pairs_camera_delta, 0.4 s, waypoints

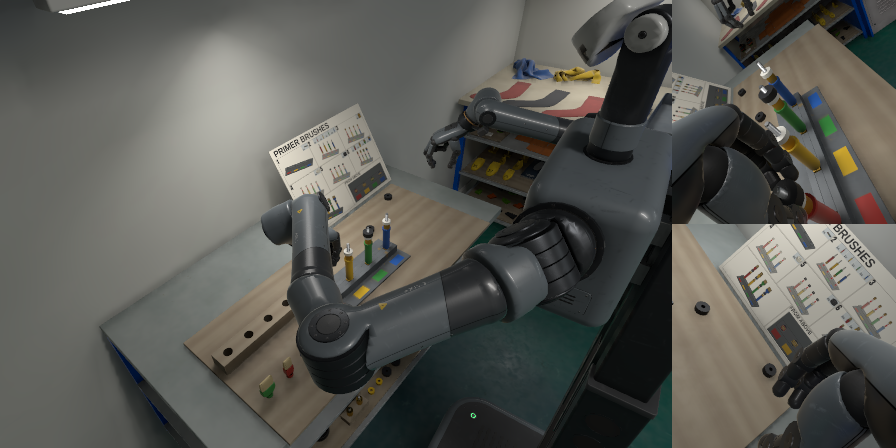R 328 -188 1323, 6 78 63, -96 -12 24, 34, tips 17 21 124, 26 72 125, 6 72 124, -13 40 66. L -22 97 1029, 6 78 63, -56 55 -62, 22, tips 16 -26 124, 25 -63 125, 6 -65 124, -13 -40 66. Camera 875, -6 -78 -63

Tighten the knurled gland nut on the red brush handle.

R: position x=+0 y=+0 z=+0 grip=-1 thumb thumb_x=+0 thumb_y=+0 thumb_z=+0 index index_x=+0 index_y=+1 index_z=+0 middle middle_x=+0 middle_y=+0 middle_z=+0 ring ring_x=+0 ring_y=+0 ring_z=-1 | L: position x=+0 y=+0 z=+0 rotation rx=+0.1 ry=+1.2 rz=+0.9 grip=-18 thumb thumb_x=+2 thumb_y=-21 thumb_z=-7 index index_x=-1 index_y=+12 index_z=-4 middle middle_x=+0 middle_y=+9 middle_z=-3 ring ring_x=+0 ring_y=+0 ring_z=-2
